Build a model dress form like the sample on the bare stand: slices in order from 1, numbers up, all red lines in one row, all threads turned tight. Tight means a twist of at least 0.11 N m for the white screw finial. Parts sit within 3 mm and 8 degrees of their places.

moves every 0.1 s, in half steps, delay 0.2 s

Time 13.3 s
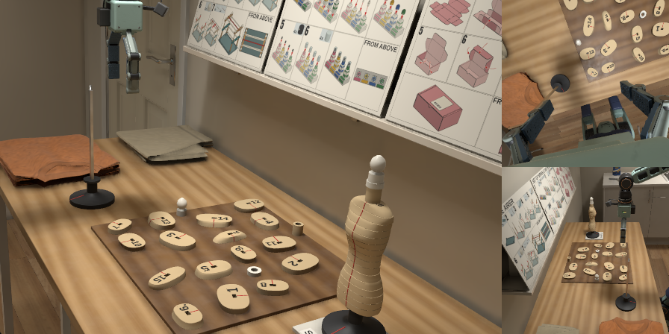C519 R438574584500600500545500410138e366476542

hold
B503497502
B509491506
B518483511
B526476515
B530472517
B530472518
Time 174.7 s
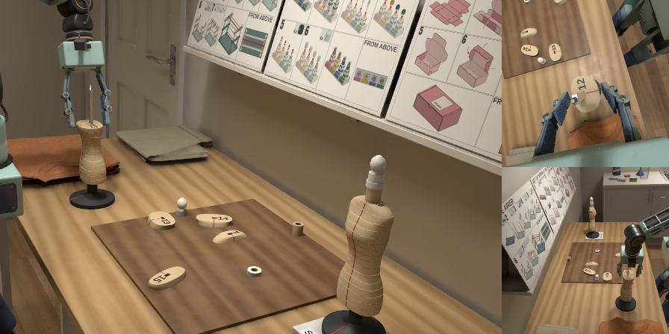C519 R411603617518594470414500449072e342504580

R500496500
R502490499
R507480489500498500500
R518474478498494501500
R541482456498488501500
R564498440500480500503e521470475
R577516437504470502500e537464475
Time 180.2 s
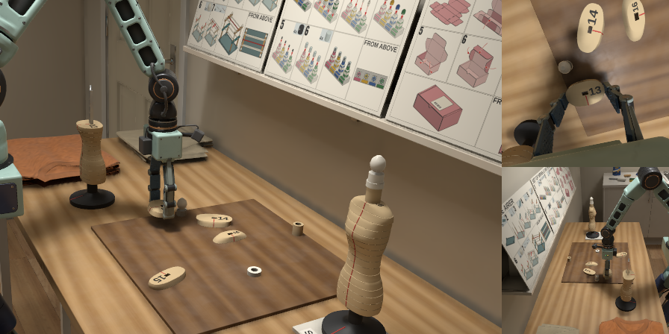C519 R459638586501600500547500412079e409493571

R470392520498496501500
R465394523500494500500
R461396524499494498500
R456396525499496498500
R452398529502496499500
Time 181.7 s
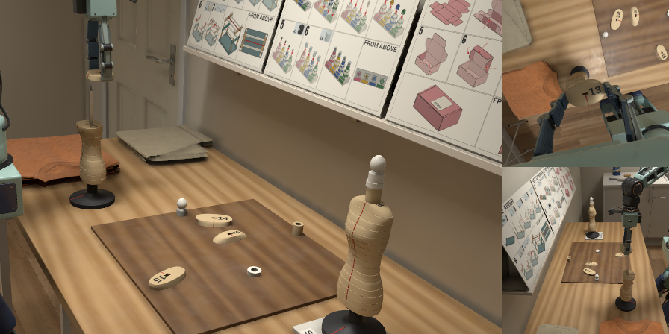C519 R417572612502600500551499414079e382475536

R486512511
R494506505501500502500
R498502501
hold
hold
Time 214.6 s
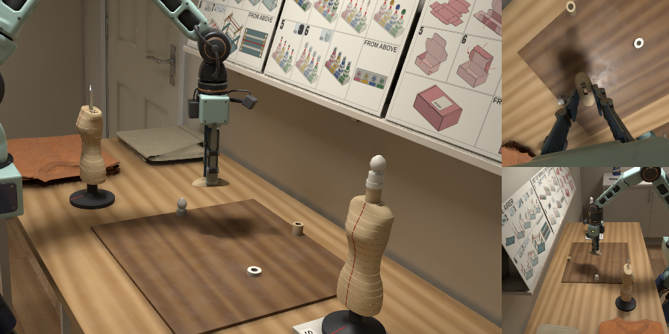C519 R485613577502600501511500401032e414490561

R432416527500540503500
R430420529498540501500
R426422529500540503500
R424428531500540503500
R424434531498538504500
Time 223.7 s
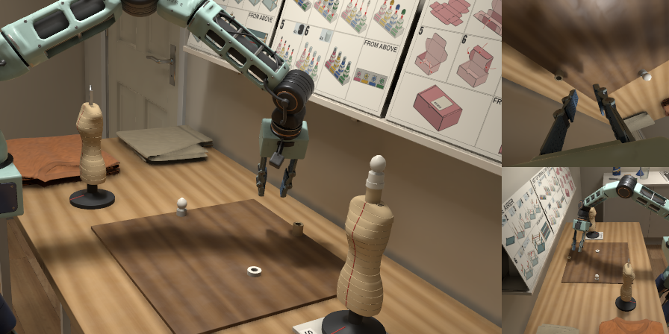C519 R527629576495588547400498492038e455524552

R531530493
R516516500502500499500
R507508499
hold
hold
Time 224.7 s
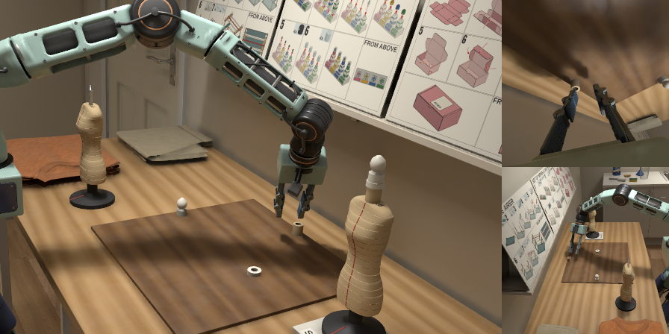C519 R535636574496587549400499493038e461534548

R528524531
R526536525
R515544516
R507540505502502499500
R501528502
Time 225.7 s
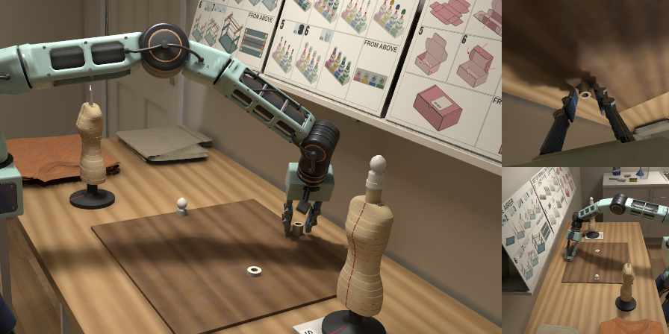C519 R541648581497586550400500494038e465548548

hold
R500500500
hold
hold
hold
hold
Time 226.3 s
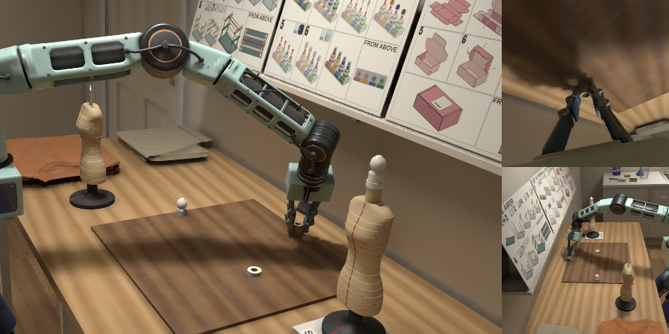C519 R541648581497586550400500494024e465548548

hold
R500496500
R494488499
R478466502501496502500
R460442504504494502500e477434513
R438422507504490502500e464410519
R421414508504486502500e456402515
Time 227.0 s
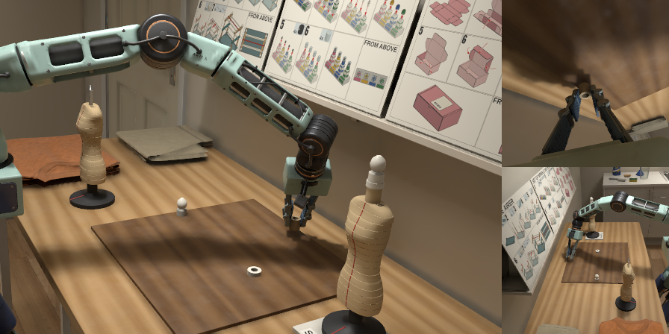C519 R536641581496585552400500492024e462539549

R414412511504482502500
R410414514505480503500
R407418516504478505500
R407420519504478505500
R404420522503476503500
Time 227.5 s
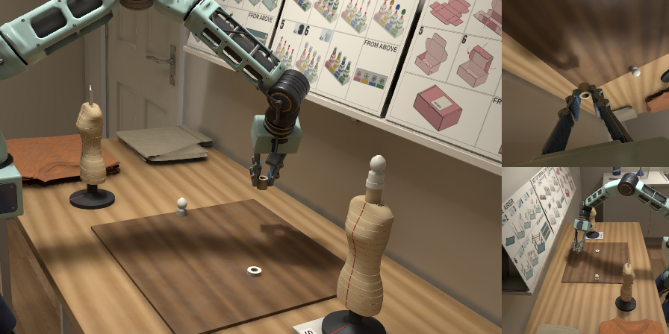C519 R513618585488583554403501477024e447513552

R402420523503472503500
R404426524500470503500
R402428528500468503500
R400430533500466503500
R399432534498464501500
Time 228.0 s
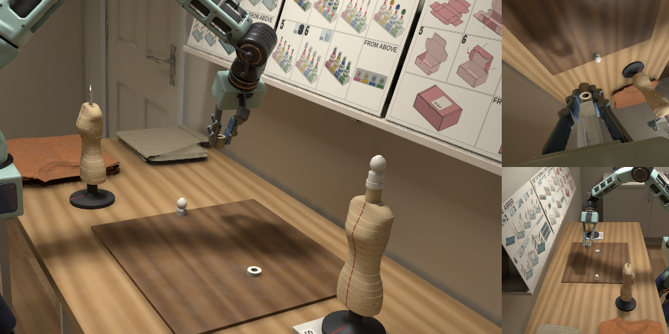C519 R487597591474582551411501454024e429495551

R399436534497462503500
R397438535496460501500
R395444539496458498500
R395450539496458498500
R392456539496460498500
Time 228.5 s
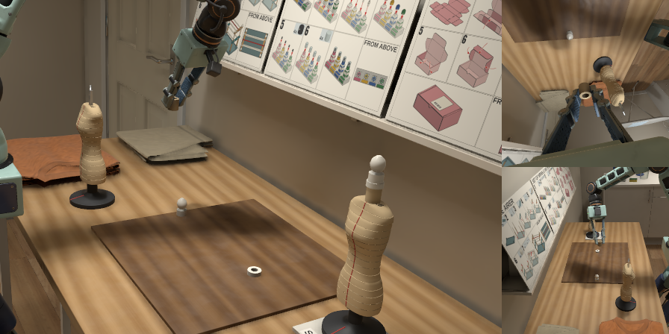C519 R459580601460584536433500426024e412484550

R390464536497462497500
R389474534499466498500
R392482532499470498500
R402494528499478498500
R415506523500486500500
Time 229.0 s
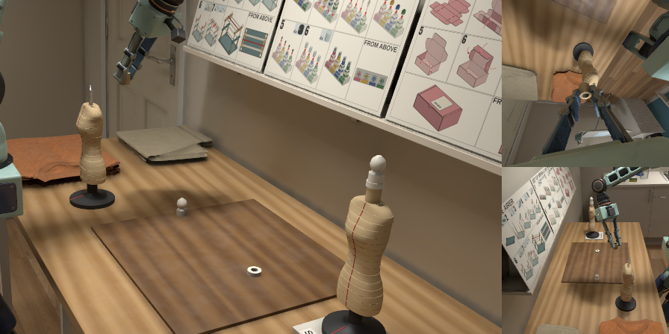C519 R430571611453586519462500408024e398479546

R439512517
R459512513501498502500
R478508508
R490504503
hold
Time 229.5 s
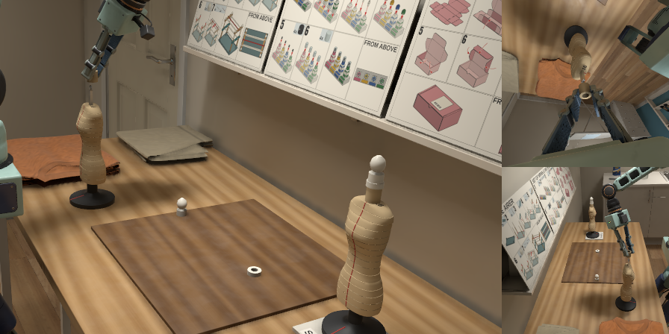C519 R414573616452586516468500405024e393478545

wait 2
R501502502
R501506502
R501508502499500498500
R500510500
R500510500
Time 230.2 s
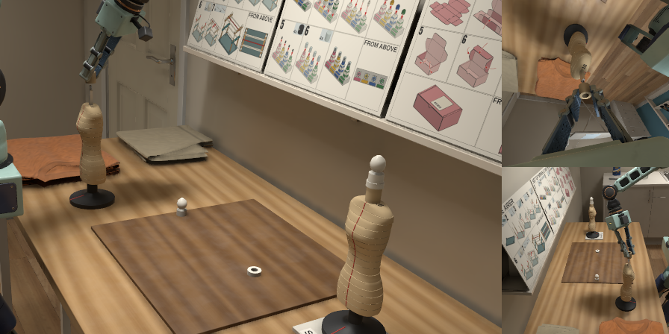C519 R414574616452586516468500405024e393478545

R500510500
R500510500
R500512500
R500512500
R500512500
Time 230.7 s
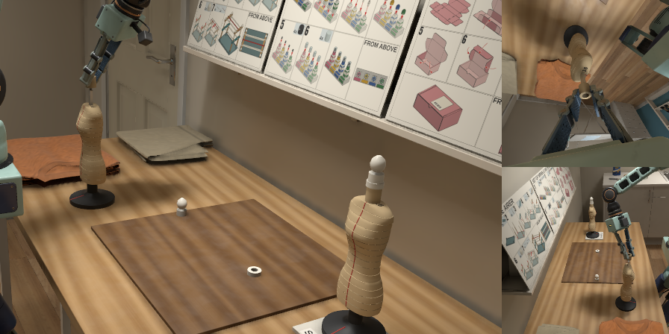C519 R414577616452587516468499405024e394478546

R500508500
hold
hold
hold
R500508500
R500518500
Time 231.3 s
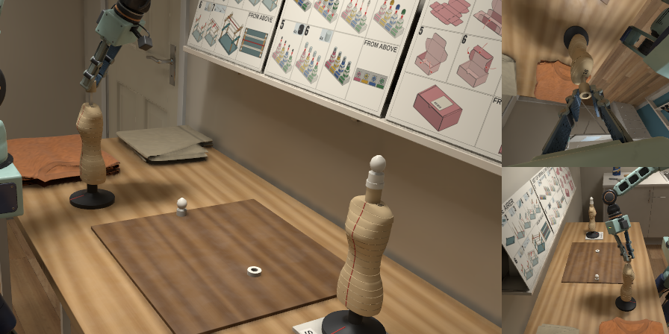C519 R414579616452587516468499405024e394479547

R500530500
R500536500
R500530500e503504516
R500516500e499502511
hold
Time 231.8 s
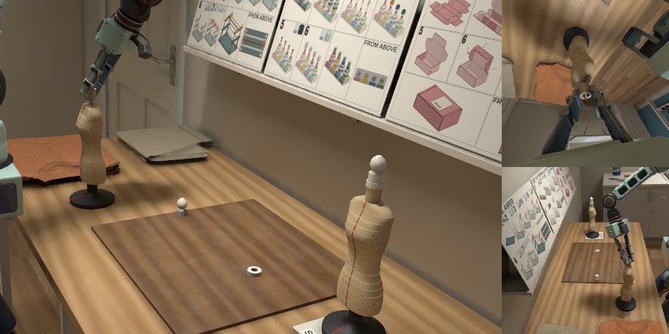C519 R414586616452586516468499405024e396480550

R500500500
hold
hold
R500500500500500500515
hold
hold
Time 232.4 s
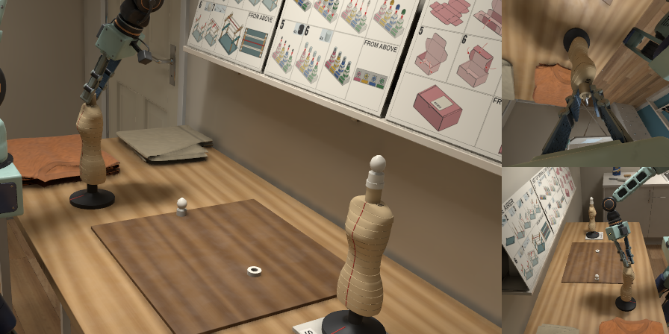C519 R414587616452587516468499405024e396480550

hold
hold
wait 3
R503492500
R506482498
R513456494503498500500
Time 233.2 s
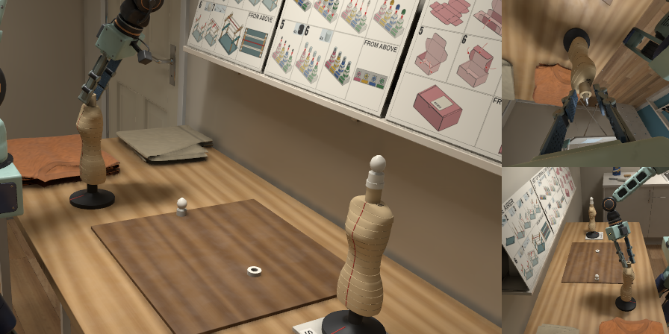C519 R414587616452587516468499405039e396480550

R519428492
R527406486500494500500
R534394482498490501500
R545396473498488501500
R553410464499484498500
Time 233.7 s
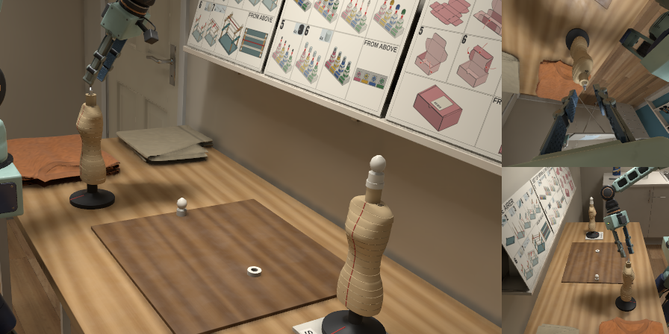C519 R419569614452587515471501404039e394478545

R564430452497480497500
R572456446497478497500
R580488437499476496500
R587512429499474493500
R587532429498474491500
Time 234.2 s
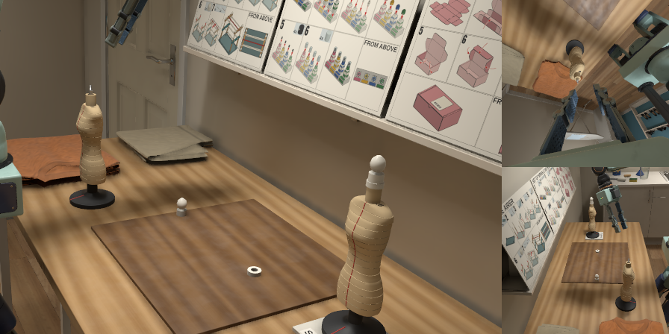C519 R436550602453588506487501401039e399479545

R584546432498476491500
R581560434500476490503
R576564435501478489500
R573570438501478489500
R570574440501478489500
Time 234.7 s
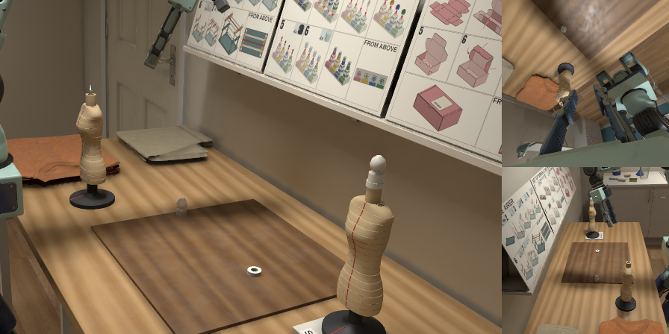C519 R459561582460591497511501401042e409483548

R570578443501480489500
R570578443503480487500
R567582443503480487500e532518507
R564584445503478487500
R564586448504478486500
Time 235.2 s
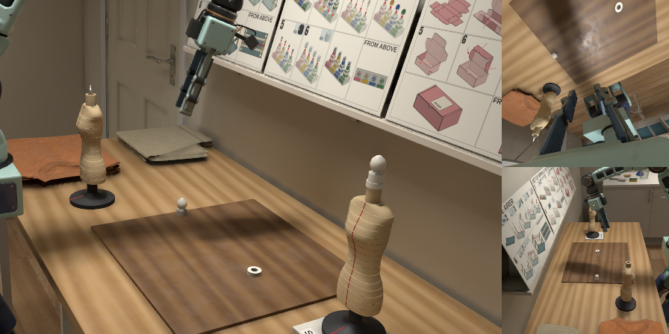C519 R478581566469595492530502405042e420488549

R562586447506478485500
R561588445506476485500
R560588451507474484500
R559590452509472482500
R556590452512470483500
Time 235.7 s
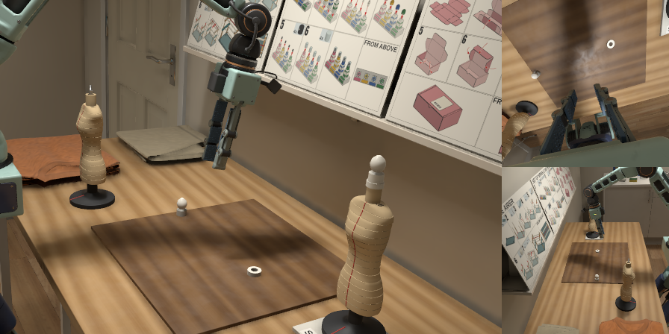C519 R495605551482598491550501414042e432495548

R553586451513468484500
R550582454513468484500
R544574462510476487500
R539566466505486491500
R529548476
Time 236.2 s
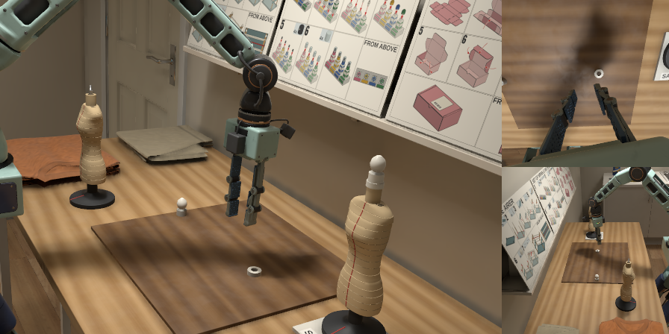C519 R509628537497600499573502431042e444504538

R520532484
R512518493
R505510496
R502502499
hold
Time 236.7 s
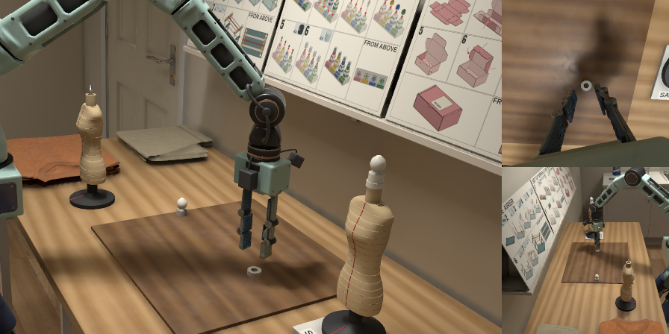C519 R515639532499600500575501434042e450510535

hold
R500508500
R500516500
R500532500
R500542500
R500540500
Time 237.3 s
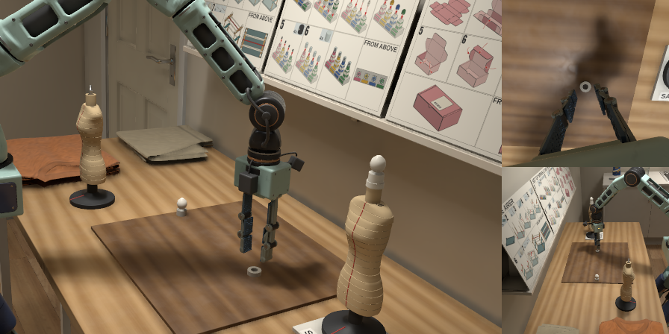C519 R515641532500600500575501434042e451512535

R500532500
R500518500
R499508498
hold
R500500500
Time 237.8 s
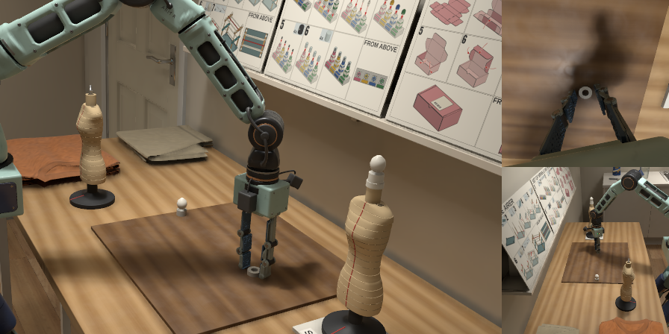C519 R515650532499600500575501434042e454516535

R501500502502500499481
hold
R500500500500500500500
hold
hold
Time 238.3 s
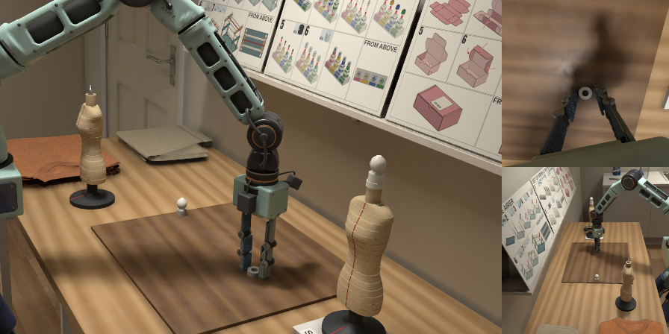C519 R515650532500600501575501434028e454516535

hold
R500500500500500500494
hold
hold
hold
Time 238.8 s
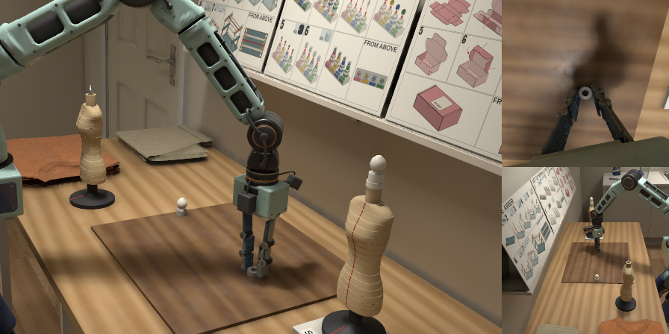C519 R515650532500600501575501434028e454516535

hold
R499492498
R497482500
R491458508500496500500
R478434518500492500500
R460414533500486500500
R441410545498480501500
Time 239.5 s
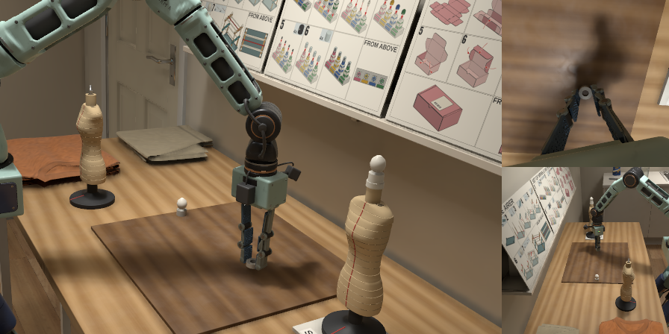C519 R513641534501600501577500436028e449509535

R432412553500476503500
R424416559500472503500
R420424560500470503500
R418426561500470503500
R417428563500470503500
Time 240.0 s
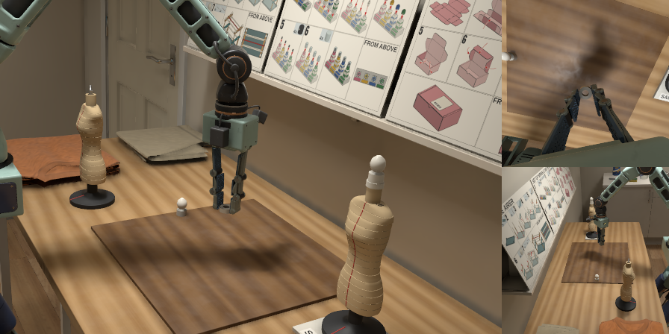C519 R494617548501600500590499456028e428490538

R417428563500470503500
R415430564500470503500
R415432564500470503500
R414432565500470503500
R414434565500470503500
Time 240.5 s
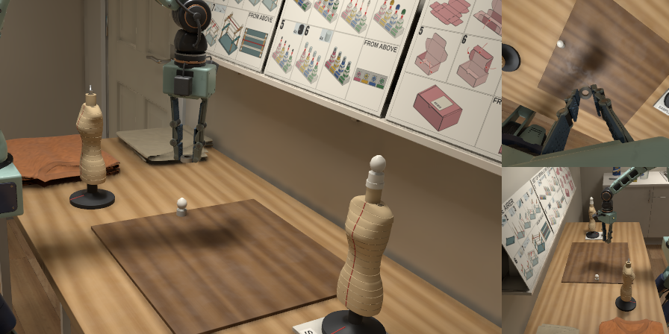C519 R472598566501600500599499483028e404479536

R414438565500470503500
R411438568500468503500
R409442569500468503500
R409446569501468502500
R409452572503470503500
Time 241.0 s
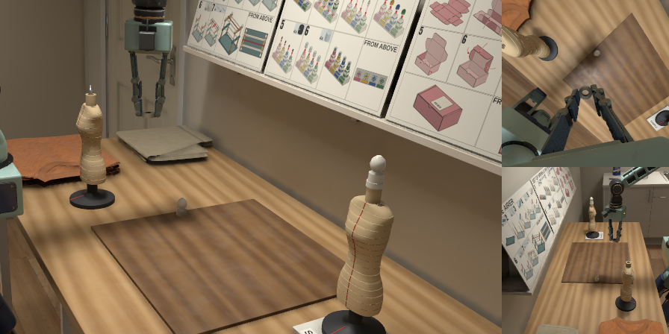C519 R448580584500600500599500512028e387475531

R409458575501472504500
R410472579500472503500
R414486578501476502500
R425500572501482502500
R440512562501486502500
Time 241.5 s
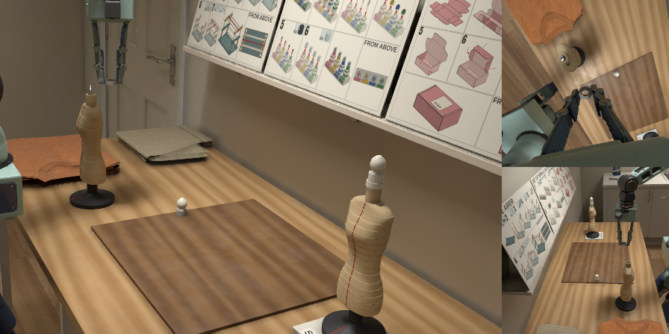C519 R423571604500600500593500538028e382475531

R456518551
R474518534
R487512519
R496504508
hold
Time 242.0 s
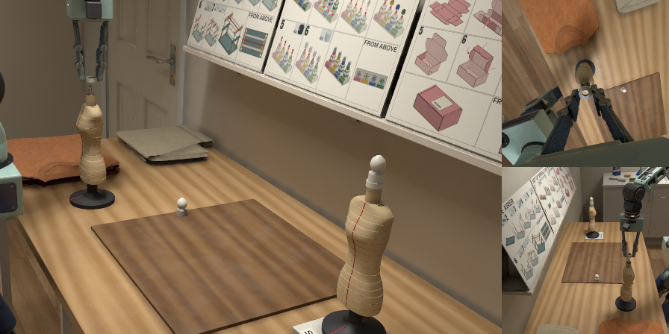C519 R413575616499600500590501543028e386475537

R500500500500498500500
hold
R500500500500500500500
R500500500
R500504500
R501506502
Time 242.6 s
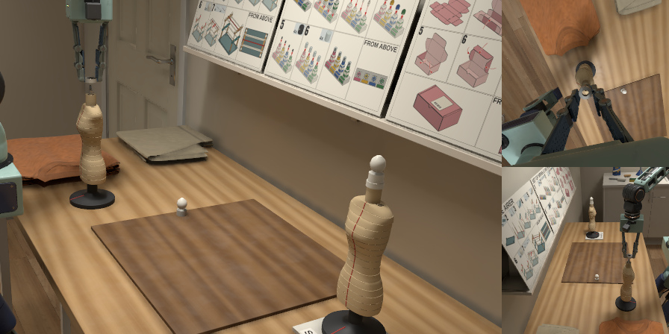C519 R413575616499600500590501544028e386475538

R501506502
R500506500
R500510500
R500512500502500499500
R500512500
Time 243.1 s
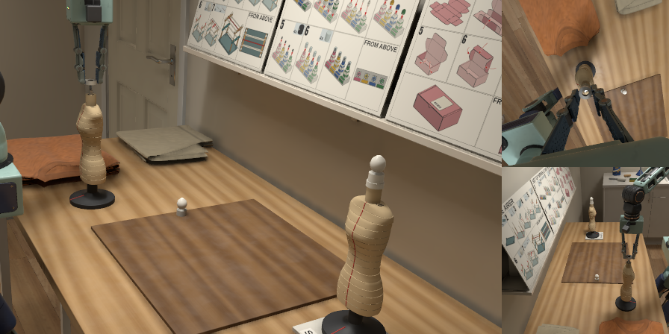C519 R413577617499600500590501544028e387476538

R500510500
R498510501
R498512501
R500512500
R500510500
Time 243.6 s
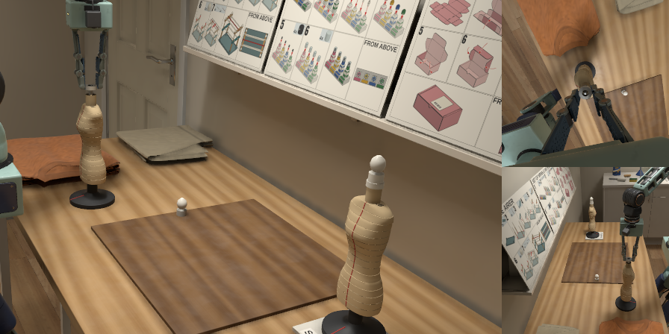C519 R413580617500600501590500544028e387476539

R500510500
R500510500
R500508500
hold
hold
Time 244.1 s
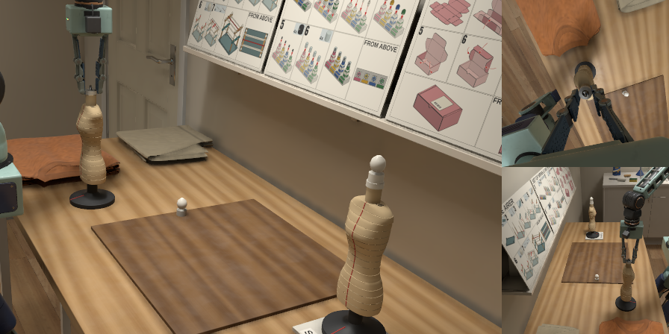C519 R413582617500600501590500544028e388476540

R500500500500500500515
hold
hold
hold
hold
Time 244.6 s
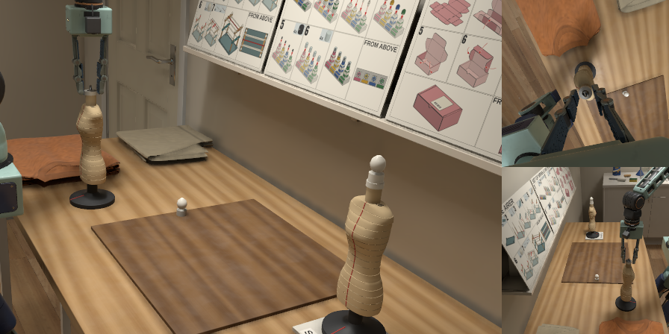C519 R413582617500600501590500544043e388476540

hold
R502492499
R502482499498500501500
R508466494500498503500
R517454489501494502500
R539456478500490500500
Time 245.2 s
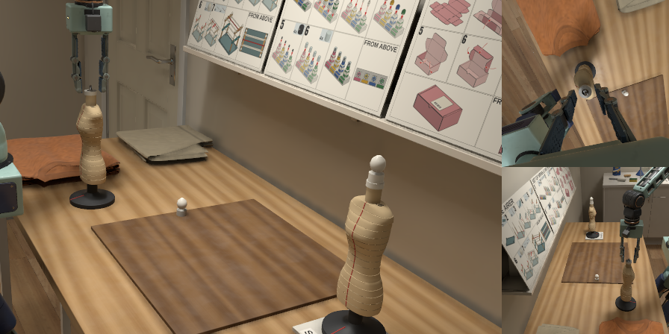C519 R413580616499600500590501544043e387476538

R561472471500486500496
R581500470500480500500
R590528471497478500500
R591556472496480498500
R589576473497482497500
